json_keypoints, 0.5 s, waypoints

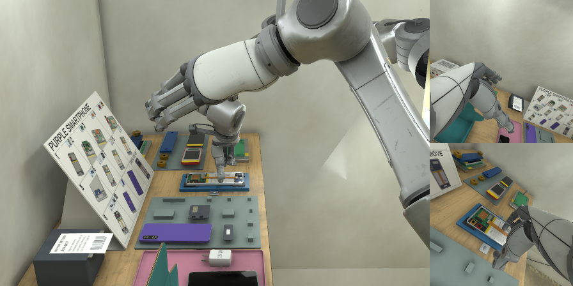R 579 -326 45, 5 7 -100, -1 -100 -7, 36, tips 13 15 126, 16 87 128, 7 47 80, -11 44 71. L 612 264 442, 33 -71 -62, -89 -45 5, 104, tips 9 10 133, 25 -112 135, 7 -113 135, -11 -113 131. Base. Camera 580 985 653, 1 -93 -36, -100 1 -4
{"right": {"points": [573.2, -334.6, 164.6, 579.1, -298.1, 47.1, 578.7, -353.7, 43.0], "thumb": [13.5, 15.2, 126.4], "index": [16.1, 87.1, 127.7], "middle": [7.0, 47.1, 80.2], "ring": [-11.0, 43.7, 71.5]}, "left": {"points": [572.6, 349.5, 516.4, 556.6, 236.3, 444.7, 666.8, 292.1, 438.6], "thumb": [8.8, 9.9, 133.1], "index": [24.9, -112.5, 134.8], "middle": [6.5, -112.5, 135.3], "ring": [-11.4, -113.3, 131.3]}, "base": [0.0, 0.0, 0.000]}

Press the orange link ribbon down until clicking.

{"right": {"points": [572.6, -334.9, 151.7, 578.5, -298.5, 34.2, 578.2, -354.1, 30.2], "thumb": [13.5, 14.9, 126.0], "index": [16.2, 87.1, 127.7], "middle": [6.6, 47.2, 80.0], "ring": [-11.0, 43.7, 70.3]}, "left": {"points": [572.8, 350.0, 516.1, 556.9, 236.7, 444.4, 667.1, 292.6, 438.4]}}
